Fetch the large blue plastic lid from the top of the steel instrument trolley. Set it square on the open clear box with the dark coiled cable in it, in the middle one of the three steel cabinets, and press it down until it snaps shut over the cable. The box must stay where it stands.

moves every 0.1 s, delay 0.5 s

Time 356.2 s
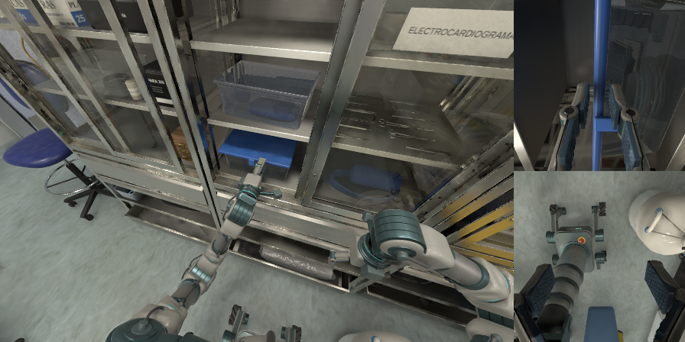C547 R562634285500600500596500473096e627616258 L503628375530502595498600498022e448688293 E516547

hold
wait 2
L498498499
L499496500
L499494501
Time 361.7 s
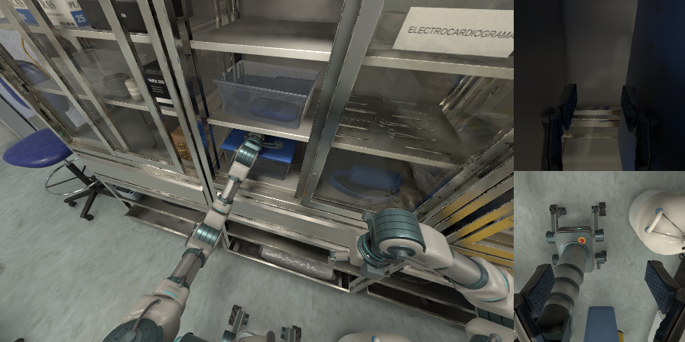C547 R562634285500600500596500473096e626616257 L506613420532504595498600497050e454661316 E516547

L495499448500499500500e502520483
L496501450500499500473
L497508461
L498518475
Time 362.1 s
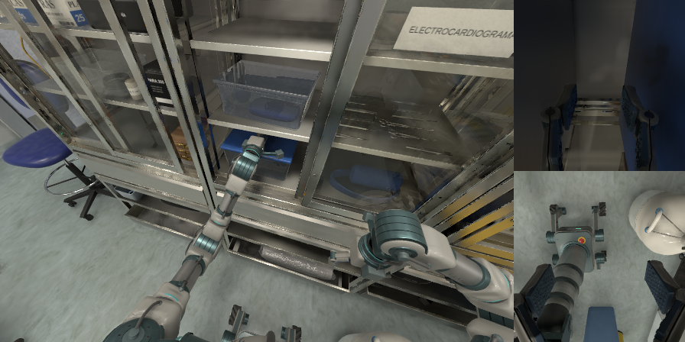C547 R562634285500600500596500473096e627615257 L505612400531503595498600498050e453670311 E516547

L498527489
L499532497
L499525502
L501516505
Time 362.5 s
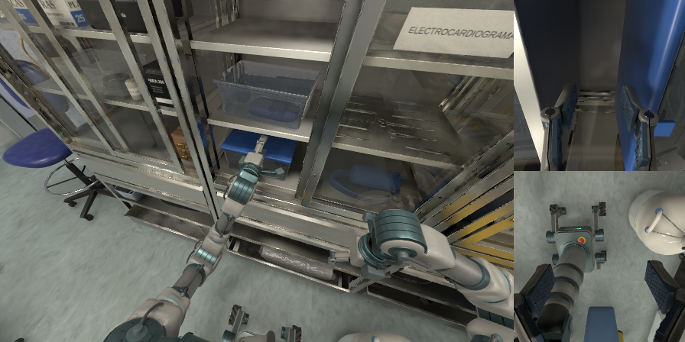C547 R562634285500600500596500473096e627616258 L504613381530502595498600498043e453678304 E516547

L502506508
L502501509
L501495506
L500492502
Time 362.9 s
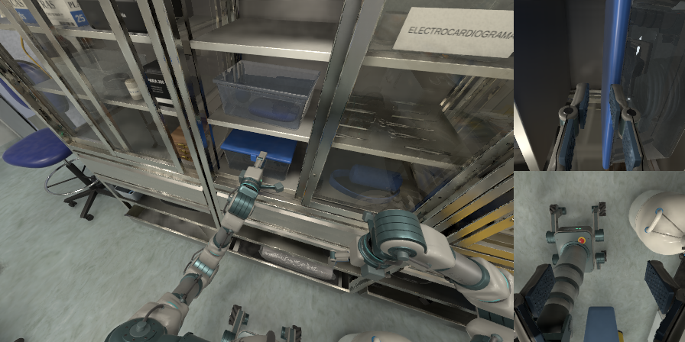C547 R562634285500600500596500473096e627616258 L504625378530503595498600498023e449686296 E516547

L499491501
L499491501
hold
L499496498
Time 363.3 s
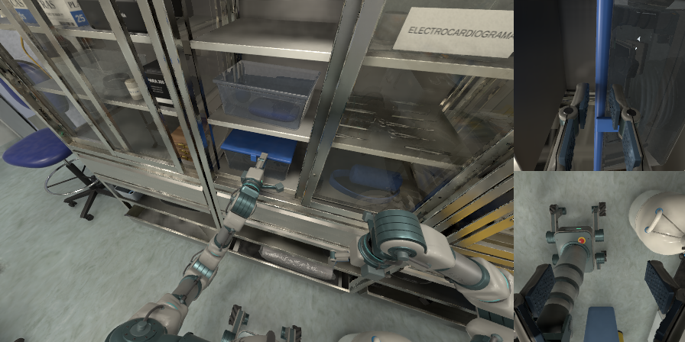C547 R562634285500600500596500473096e627616258 L505627382530503595498600498023e449685297 E516547

hold
hold
L498500497
L498503496
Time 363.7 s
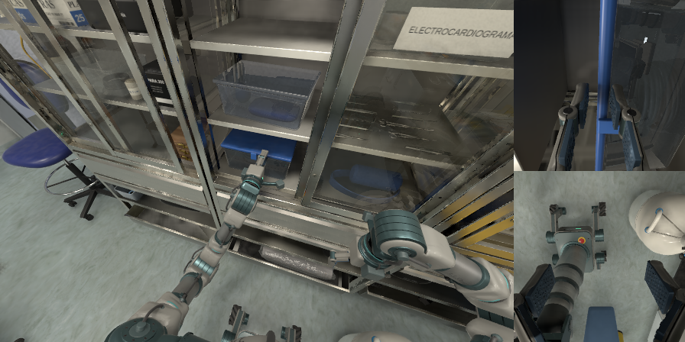C547 R562634285500600500596500473096e627616257 L506625383530503595498600497024e450684298 E516547

L498505497
L499505497
L497504494
L495503489500500500540
L493501482500500500540e499508490
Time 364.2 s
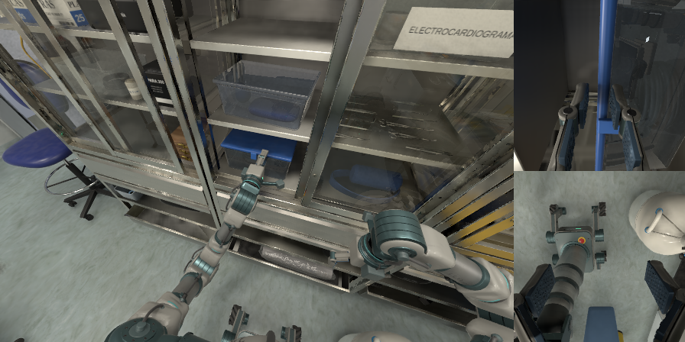C547 R562634285500600500596500473096e627616257 L505625382530503595498600498024e450685298 E516547

L491499475500500500540
L489498467500499500540
L487498461500499500540
L487498462500500500524
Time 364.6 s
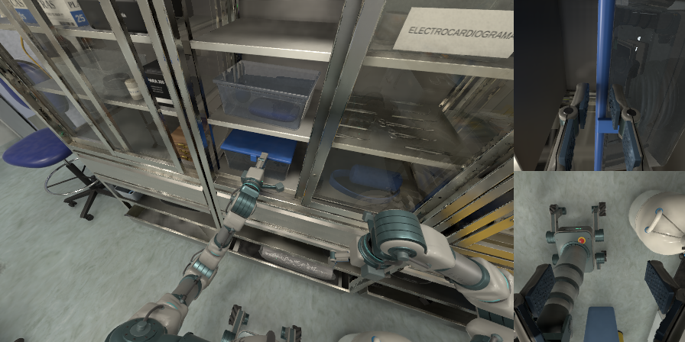C547 R562634285500600500596500473096e627616258 L505627380530503595498600498023e448687295 E516547

L488498468
L491499478
L495499487
L497499494
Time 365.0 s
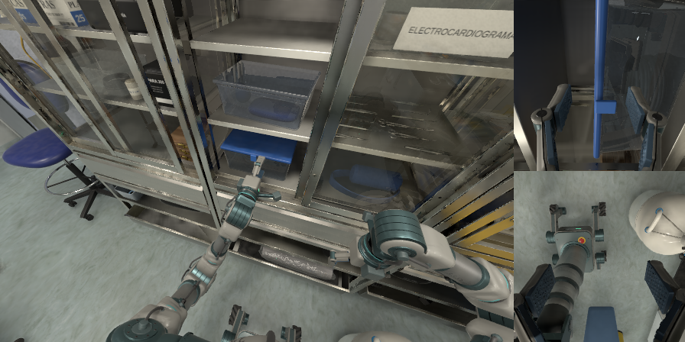C547 R562634285500600500596500473096e627616258 L501627368530503595498600498082e447691290 E516547

hold
L499499499
hold
hold
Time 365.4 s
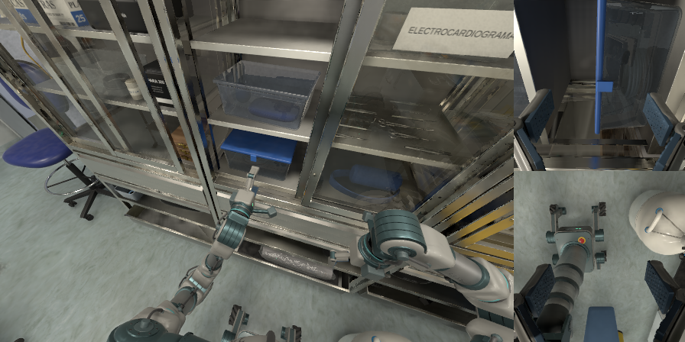C547 R562634285500600500596500473096e627616258 L497627357530502595498600498096e445694286 E516547

hold
hold
hold
hold
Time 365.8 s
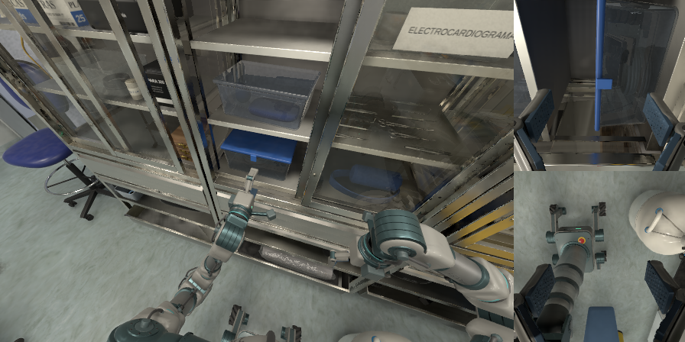C547 R562634285500600500596500473096e627616258 L497627356530503595497600498096e445694286 E516547

hold
hold
hold
hold
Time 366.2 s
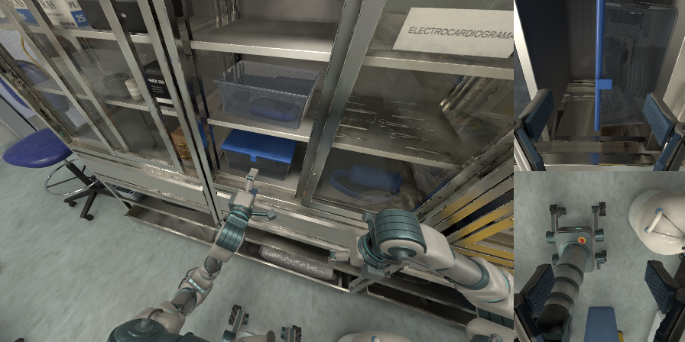C547 R562634285500600500596500473096e627616258 L497627356530503595497600498096e445694286 E516547

hold
hold
hold
hold
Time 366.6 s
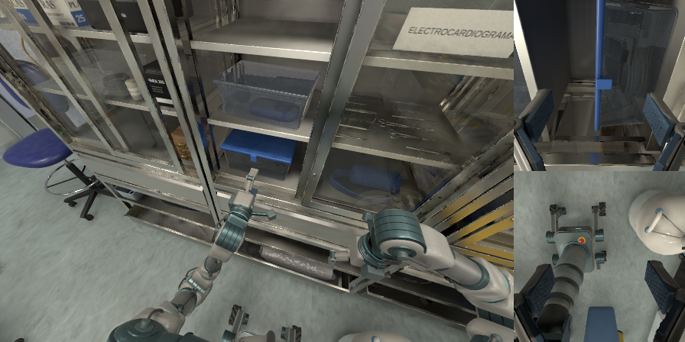C547 R562634285500600500596500473096e627616258 L497627356530503595497600498096e445694286 E516547

done
